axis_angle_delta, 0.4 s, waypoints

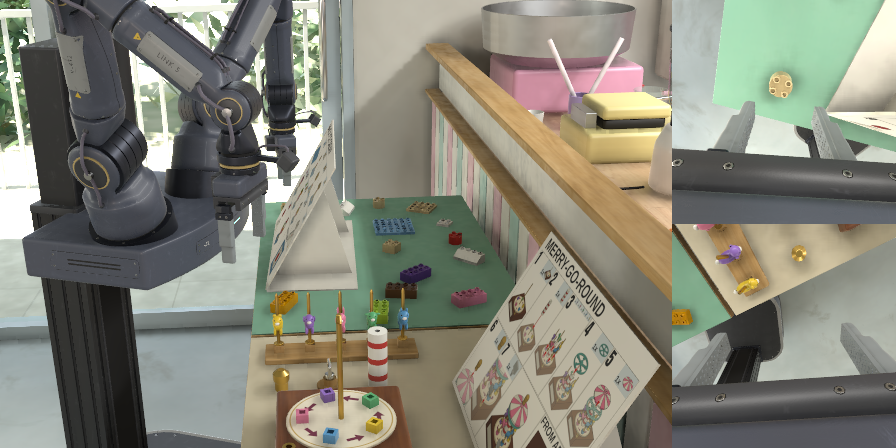R 353 -284 243, 0 0 -100, 0 -100 0, 110. L 107 509 97, 0 0 -100, 55 -84 0, 56. Base. Camera 911 -1476 747, -30 89 -34, 95 31 -2

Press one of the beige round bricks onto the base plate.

right position: 0.0 0.0 0.0
left position: -0.4 0.6 -4.4; rotation: 0.39 -0.36 0.85 0.3
base: 0.0 0.0 0.0
